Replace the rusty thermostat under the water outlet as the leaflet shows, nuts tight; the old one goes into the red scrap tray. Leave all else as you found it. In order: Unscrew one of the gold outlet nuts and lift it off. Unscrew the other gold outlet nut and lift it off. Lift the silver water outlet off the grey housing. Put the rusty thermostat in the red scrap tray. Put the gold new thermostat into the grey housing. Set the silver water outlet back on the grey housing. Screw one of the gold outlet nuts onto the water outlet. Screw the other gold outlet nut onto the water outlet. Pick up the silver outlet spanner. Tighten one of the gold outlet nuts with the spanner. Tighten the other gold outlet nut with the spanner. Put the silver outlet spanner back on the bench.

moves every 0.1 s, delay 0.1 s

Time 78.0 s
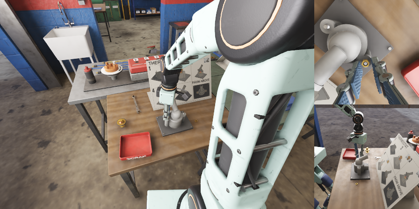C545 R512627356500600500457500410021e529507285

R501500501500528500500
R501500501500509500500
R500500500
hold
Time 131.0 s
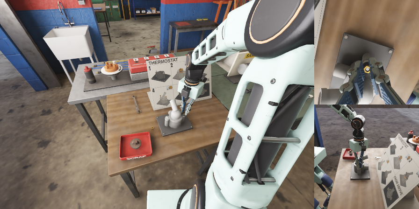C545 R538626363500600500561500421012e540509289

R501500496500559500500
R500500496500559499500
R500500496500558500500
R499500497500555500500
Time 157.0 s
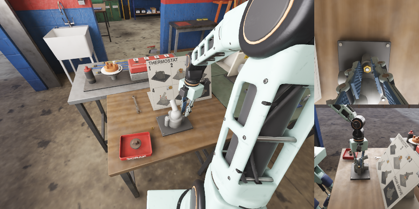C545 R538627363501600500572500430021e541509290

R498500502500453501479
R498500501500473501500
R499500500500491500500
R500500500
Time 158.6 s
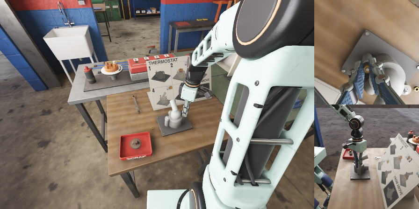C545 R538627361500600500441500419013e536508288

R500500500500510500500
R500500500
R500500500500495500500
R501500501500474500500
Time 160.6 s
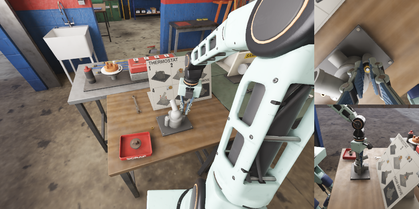C545 R537627364500600500597500475012e542509290

R503500498500551500500
R502500498500552499500
R502500497500551499500
R501500497500551500500
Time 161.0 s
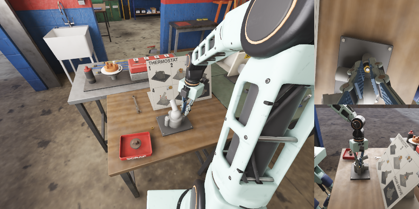C545 R538627363500600500552500415012e539509289

R501500497500551500500e498499498
R500500497500551500500
R500500497500551499500
R499500497500550499500
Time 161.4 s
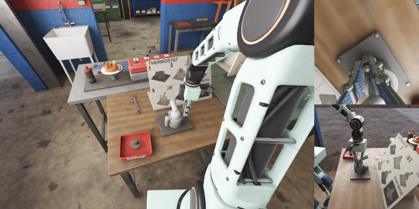C545 R538627362500600500477500403012e537508288

R499500497500547500500
R499500498500540500500
R499500499500525500500
hold
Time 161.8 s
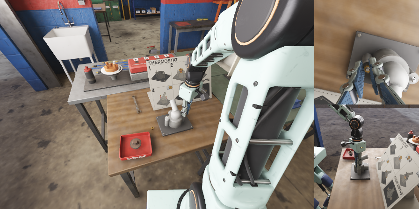C545 R537627361500600500422500437012e535508288

R500500500500502500500
hold
R500500500500501500510
R500500500500500500505
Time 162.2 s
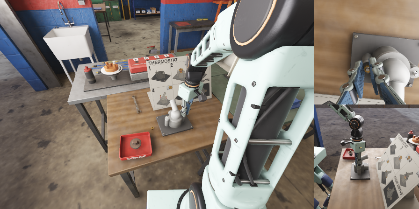C545 R537627361500600500422500438012e535508288

hold
hold
R500499500
R500494500
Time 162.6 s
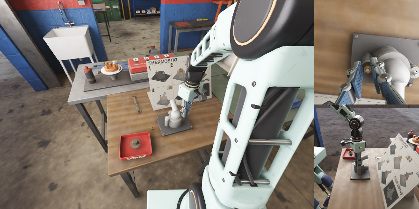C545 R537627361500600500422500438017e535508288

R500489497500498500504
R496487484500487500500
R490489468500476500500
R481495457500471500500
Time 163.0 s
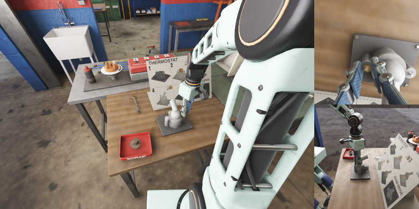C545 R535622354500600500434500425021e535505279

R472501456500470500500
R460507470499469500500
R451511487499467500500
R447515502499466500500
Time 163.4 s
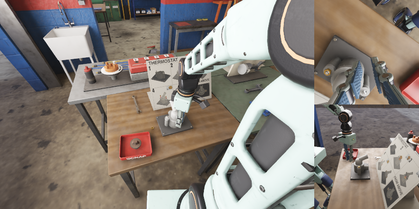C545 R522624341501600501471501404021e532504270

R448517511499466500500
R450518518499466501500
R456516522499469501500
R468512518500478501500
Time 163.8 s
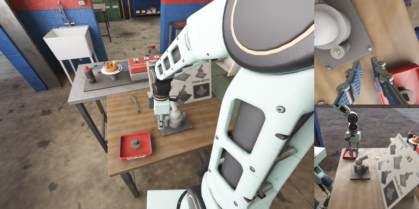C545 R497632347501600500528499404021e527507285

R480508512500487501500
R490503506501493501500
R497501503
hold
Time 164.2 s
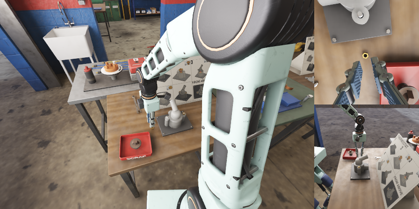C545 R492634350501600500540500408021e526509290

hold
hold
R500507500
R500514499500501500500
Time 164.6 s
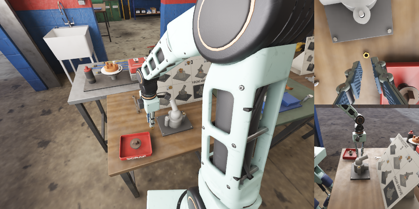C545 R492634350500600500539500408021e526510291

R500522499
R500525500
R501521500
R500514499
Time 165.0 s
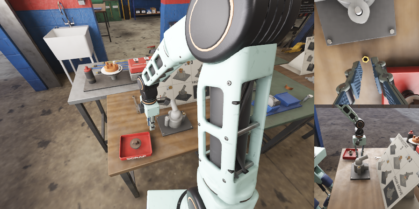C545 R492644350500600500539500408021e524513297

hold
R500502500
hold
R500501500500500500490
R500501500500500500490
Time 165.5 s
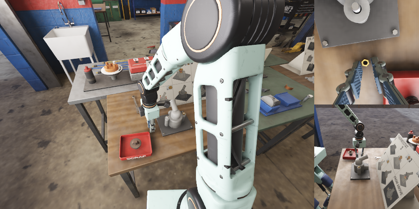C545 R492646350500600500539500408021e523513297

R500501500500500500490
R500501500500500500492
R500501500500500500493
R500501500500500500494
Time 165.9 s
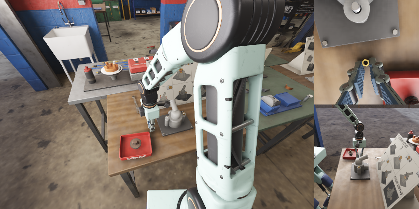C545 R492646350500600500539500408013e523513297

R500501500500500500494
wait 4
R500496501
R501489501500498500500
R503475501500485500500
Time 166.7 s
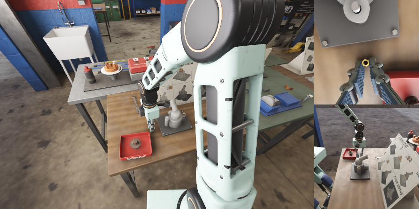C545 R492645350500600500539500408012e524512296

R507462501499471500500
R517457503499460500500
R526458505499455500500
R534464506499455500500
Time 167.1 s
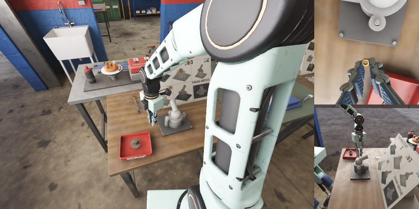C545 R497629351500600501577501436012e531507285

R537472507499459500500
R530483506499470499500
R520491504500482499500
R509496502500491499500
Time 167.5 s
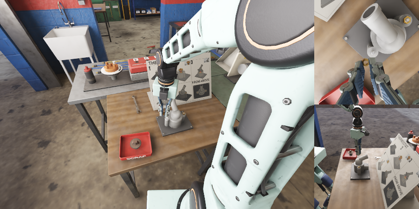C545 R511618354499600500599501483012e534506280

R503499500
hold
hold
R502507499
